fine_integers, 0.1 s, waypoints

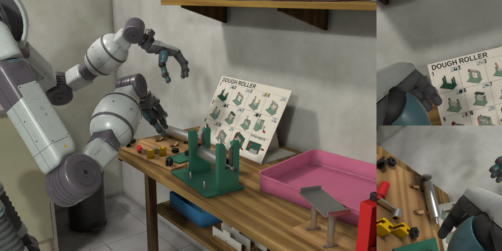R 588 -4 943, 48 -9 -87, 42 89 15, 28, tips 22 25 153, 22 91 155, 8 54 93. L 721 203 1098, 21 -28 -94, -93 -36 -10, 72, tips 21 -12 153, 29 -104 154, 6 -105 154. Camera 60 -1564 1433, 36 89 -28, 93 -38 -1
58779,-361,94316,6240,25520,410,2756,2163,2475,15329,2228,9096,15474,844,5447,9317,72053,20337,109759,24478,-17138,5065,7200,2088,-1188,15277,2937,-10376,15420,562,-10480,15406

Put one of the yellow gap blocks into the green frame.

58467,5088,91796,4901,25879,-200,2828,2173,2525,15331,2220,9044,15453,840,5399,9308,72021,20419,109810,24521,-17136,5062,7208,2102,-1221,15276,2933,-10341,15420,565,-10498,15410
